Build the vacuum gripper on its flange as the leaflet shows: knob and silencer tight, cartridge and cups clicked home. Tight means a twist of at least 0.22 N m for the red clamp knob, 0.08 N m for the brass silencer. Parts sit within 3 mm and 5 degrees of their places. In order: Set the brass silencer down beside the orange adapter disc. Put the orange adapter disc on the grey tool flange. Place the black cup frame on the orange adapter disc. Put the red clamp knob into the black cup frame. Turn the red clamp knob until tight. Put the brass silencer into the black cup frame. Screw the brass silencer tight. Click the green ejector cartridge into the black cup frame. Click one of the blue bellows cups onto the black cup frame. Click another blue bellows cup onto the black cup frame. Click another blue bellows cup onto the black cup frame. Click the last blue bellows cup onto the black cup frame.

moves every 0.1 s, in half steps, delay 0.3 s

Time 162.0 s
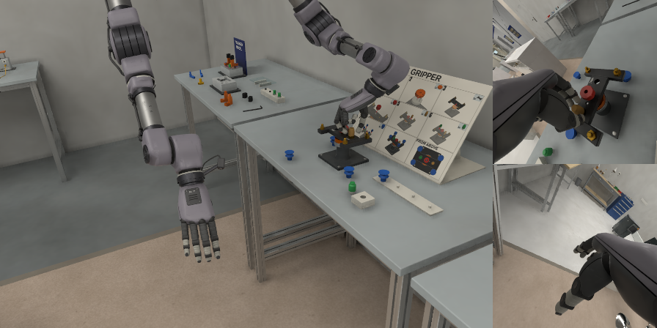C527 R466649442500600500522500402096t515488623i526605624m505606625r484606622l460602603e424546515 L575629542500600500597500475024t515473624i522434626m505433625r489460566l473462559e561560600

L498498501498456501500
hold
hold
hold
L501502502500502500500t500498500i500503500m500501501
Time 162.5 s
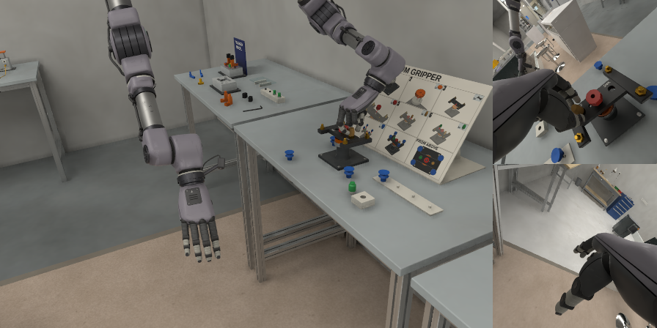C527 R466649442500600500522500402096t515488623i526605624m505606625r484606622l460602603e424546515 L575629542500600500597500525024t515473624i522434626m505433625r489460566l473462559e567554613

L500502500500504500500t500495500i499506500m500504501
L500500500500506500500t500495500i499506500m500505500
L500500500500506500500t500495500i499507500m500506500
L502500499500506500500t500495500m500506500
L502500499500508500500t500499499i500503499m500501499
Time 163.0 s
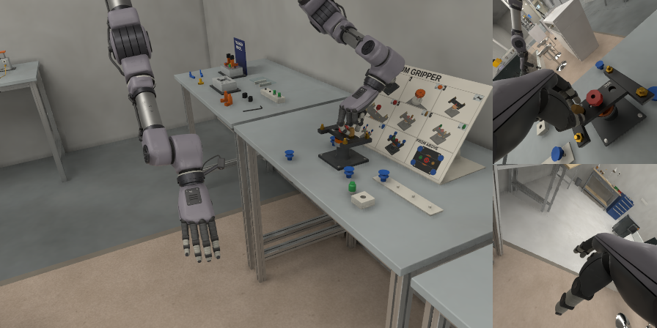C527 R466649442500600500522500402096t515488623i526605624m505606625r484606622l460602603e424546515 L575629542500600500597500525018t515470624i522438626m505436626r489460566l473462559e567554613

L502500499500518500500t501490497i499507497m500504497r500500499l500500499
L502500499500528500500t502482493i499511495m500508495r500500497l500500497
L500500500500534500500t502477491i499514495m500511495
L500498500500536500500i499514495r500500497
L500498500502534499500r500500497l500500498
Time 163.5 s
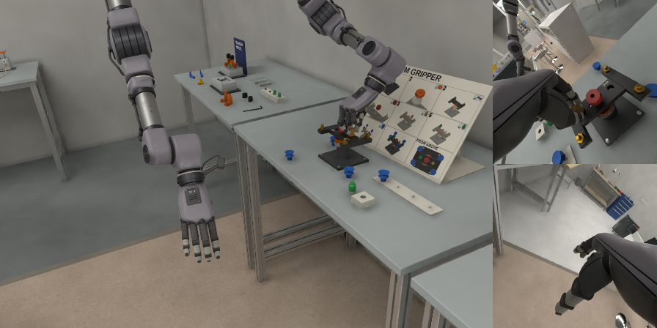C527 R465649442500600500522500402096t515488623i526605624m505606625r484606622l460602603e424546515 L575629542500600499599500517013t515467624i522440626m505439625r489460566l473462559e566555611

L500498500502534499500l500500498
L500498500500536500500t499479492r500500497l500500498
L500498500500534500500r500499497l500499498
L500498500502522499500
Lr500499498l500499498
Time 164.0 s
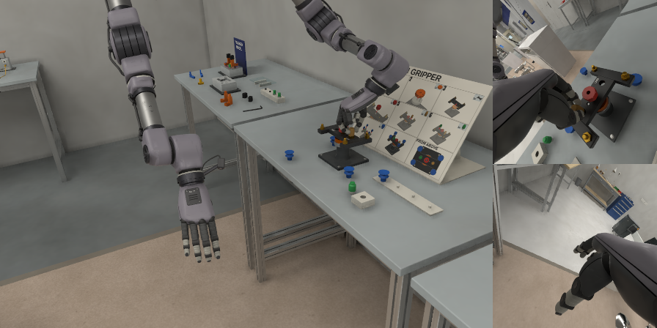C527 R466649442500600500522500402096t515488623i526605624m505606625r484606622l460602603e424546515 L575629542500600500599500484010t518465624i522441626m505441625r489460560l473462555e562559601

hold
hold
Lt497479492m500508496r500499499l500499499
hold
hold
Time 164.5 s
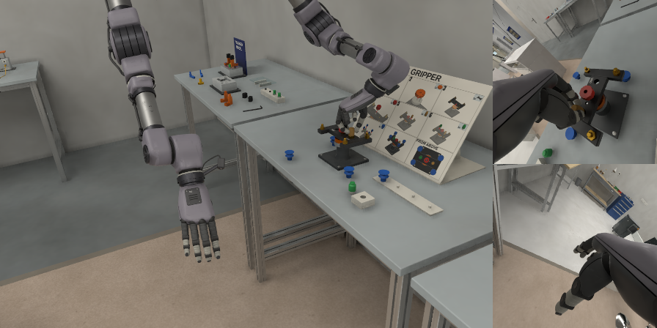C527 R466649442500600500522500402096t515488623i526605624m505606625r484606622l460602603e424546515 L575629542500600500596500471010t517466624i521441626m505441625r488459557l473461552e560560599

L500500500500498500500t498489497i500507498m500504499
L500500500500496500500t501500500i500500501m500501500r500501500l500501500
Lt500501500i500499500m500499500
hold
Lt499500499i500499499m500499499
Lt499501500m500499500
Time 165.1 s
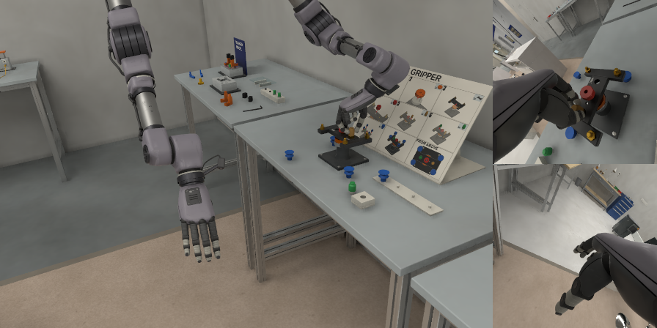C527 R466649442500600500522500402096t515488623i526605624m505606625r484606622l460602603e424546515 L575629542500600500596500473013t518467624i522440627m505440625r488459556l473461551e560560599

Lt499504500i500495500m500495500r500500501l500500501
Lt498505500i501495500m500495500r500501505l500501504
Lm500496500r500500507l500501505
Lt499501500m500499500r500501506l500501505
L500498500t499501501i500498500m500499501r500500505l500500504
L500492500t499505501i500495500m500496501
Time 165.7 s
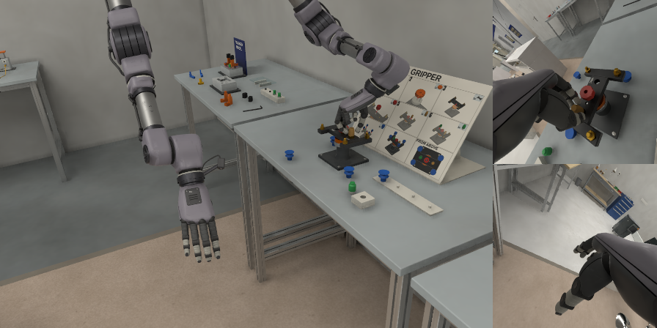C527 R466649442500600500522500402096t515488623i526605624m505606625r484606622l460602603e424546515 L575629542500600500596500473023t516472624i522435626m505434625r489460559l473462554e560560599

L499486498497498499500t499508500i501492500m500492500l500500502
L498478490493490494500t500508500i501492500m500492500
L495474480488480488500
L490480465476466482500t500503500
L484490452467454480500
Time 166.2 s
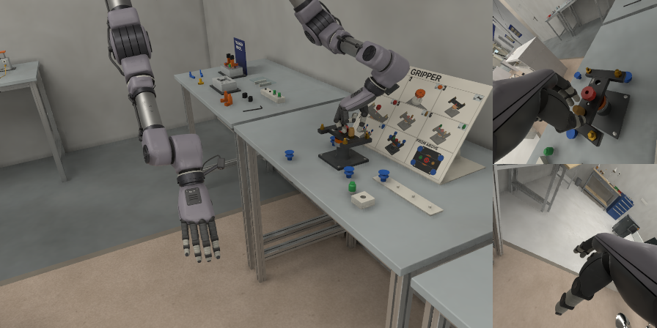C527 R466649442500600500522500402096t515488623i526605624m505606625r484606622l460602603e424546515 L575627542501600499597499474036t515478625i523427626m505428625r489460566l473462559e562559602

L480498439459444484500
L480502430456438490500
L481504423457436502500
L481508423462436513500
L482520420467436520500
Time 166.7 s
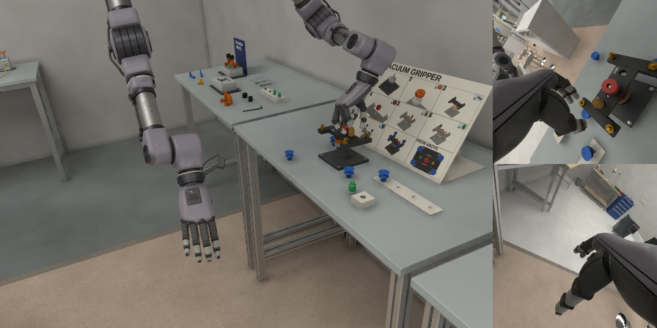C527 R466649442500600500522500402096t515488623i526605624m505606625r484606622l460602603e424546515 L572623529519596478598484514043t515482625i523424626m505424625r489460566l473462560e561558616

L482532420472436526500
L484544424483440530500
L488556428496444533500
L491562438514454531500
L495564452530464530500
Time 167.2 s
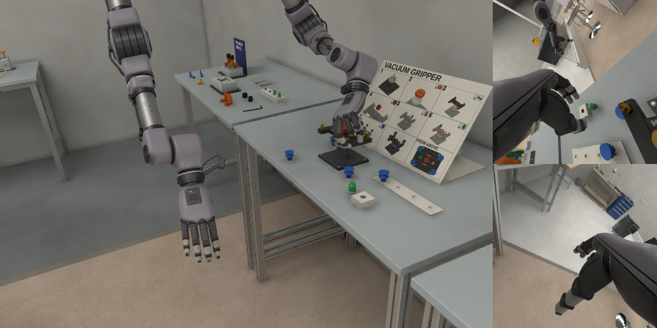C527 R465649442500600500522500402096t515488623i526605624m505606625r484606622l460602603e424546515 L568627511522591465578505562043t515482625i523424626m505424625r489460566l473462560e551564614

L497554466536478525500
L500544482536490521500
L501528493526496514500
L501518497518500509500
L500508500509500505500
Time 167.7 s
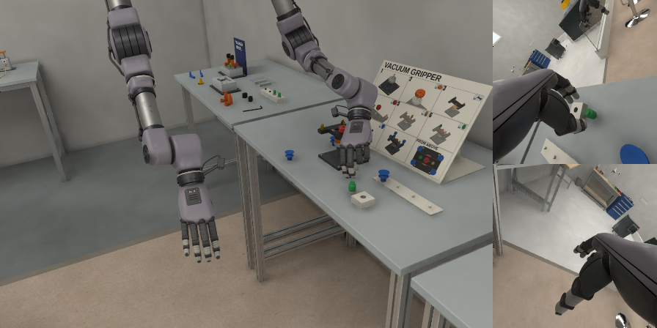C527 R465649442500600500522500402096t515488623i526605624m505606625r484606622l460602603e424546515 L565642498507599485548509587043t515482625i523424626m505424625r489460566l473463560e541569592

hold
L500500500
hold
hold
hold
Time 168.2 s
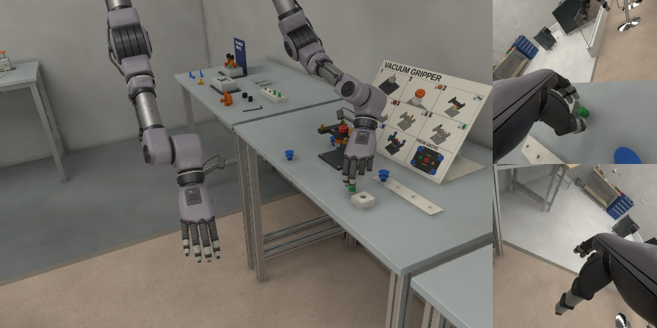C527 R466649442500600500522500402096t515488623i526605624m505606625r484606622l460602603e424546515 L565646497500600500546500589043t515482625i523424626m505424625r489460566l473463560e542567582

hold
L500510500t500495500i500504500m500504500
L500518500t500492500i499508500m500507500
L500524500t500489500i499510500m500510500
L502526499t500489500i499511500m500511500
L500522500t500490500i499506500
L500512500t500496500i499507500m500506500
L500506500t500499499i500503499m500501499
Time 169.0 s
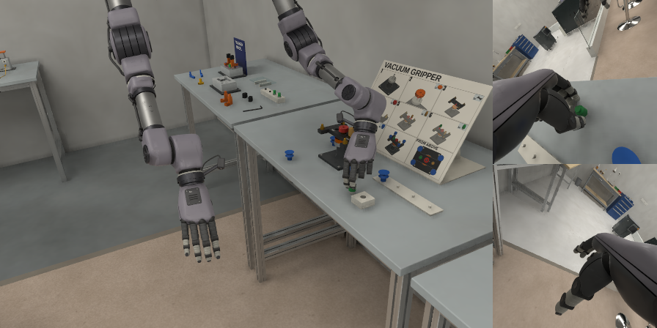C527 R466649442500600500522500402096t515488623i526605624m505606625r484606622l460602603e424546515 L565649497500600500546500589029t515475625i522431626m505431626r489460566l473463560e542567580

Lt501495498i500505498m500503498r500500499l500500499
Lt502488496i500505498m500504498r500500497l500500497
Lt502486496i500506498m500505498
Lr500500497l500500497
Li499507498r500500497l500500498
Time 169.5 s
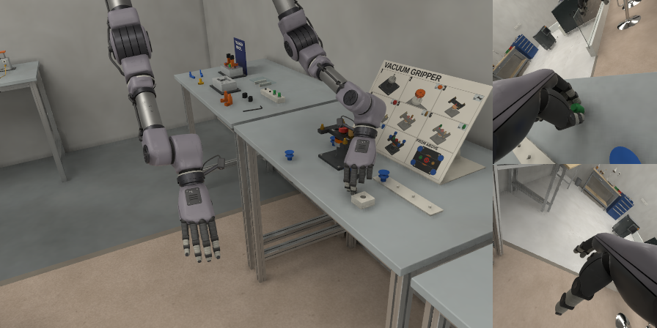C527 R466649442500600500522500402096t515488623i526605624m505606625r484606622l460602603e424546515 L565653497500600500546500589015t515469624i522438625m505439625r489460565l473462559e541566578

Lm500505498l500500498
L500498500r500500497l500500498
L500492500
L500482500r500499497l500499498
L500462500
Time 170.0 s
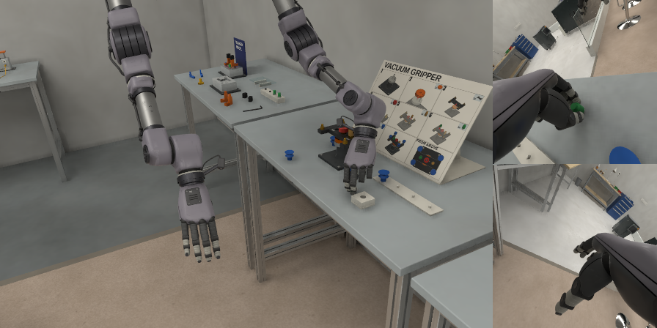C527 R466649442500600500522500402096t515488623i526605624m505606625r484606622l460602603e424546515 L565653497500600500546500589014t515467624i522438625m505440625r489460560l473462555e541567578

L499444503499500498500
L501428515494504496500r500499499l500499498
L500418533487510491500
L504410565476518482500
L500410590468526473500
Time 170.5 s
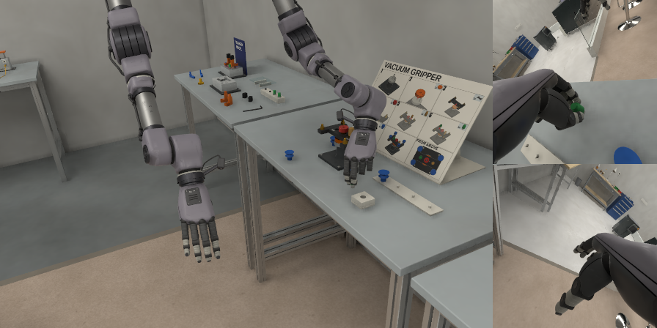C527 R466649442500600500522500402096t515488623i526605624m505606625r484606622l460602603e424546515 L565645497500600499546500589014t515467624i522438625m505440625r488459557l473462553e542568583

L500418613470532468500
L499426624478536466500
L500442628493538470500
L500460628507538477500
L500484623518536487500
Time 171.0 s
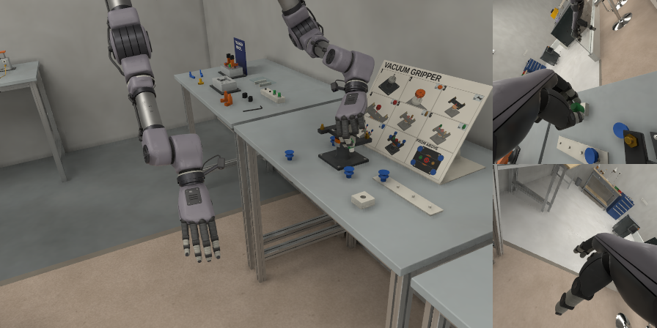C527 R466649442500600500522500402096t515488623i526605624m505606625r484606622l460602603e424546515 L566623514517596478561508579014t515467624i522438625m505440625r488458556l472461551e551563618

L504504622526536494500
L506526608532532507500
L509540586533526518500
L511546561532520527500
L510542535528514531500
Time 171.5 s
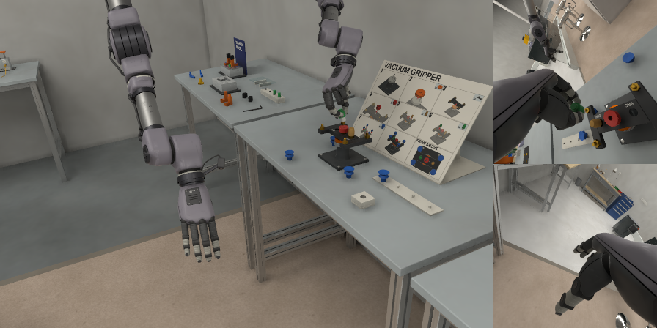C527 R466649442500600500522500402096t515488623i526605624m505606625r484606622l460602603e424546515 L567615549525594478585490552014t515467624i522438625m505440625r488458556l472461551e579525640

L505534515520506528500
L502522504513502518500
L502510499506500508500
hold
hold
